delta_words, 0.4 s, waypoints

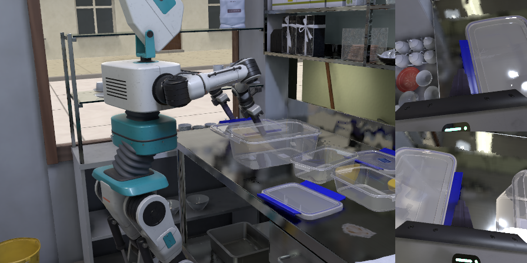R 295 539 2027, 44 86 24, 40 5 -92, 0. L 175 539 2321, 48 87 13, 34 -6 -94, 0. Camera 592, -1 25 97, 100 3 0

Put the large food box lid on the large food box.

R right 3 up 45 near 27 tipaway 0 L right 6 up 45 near 32 cw 1
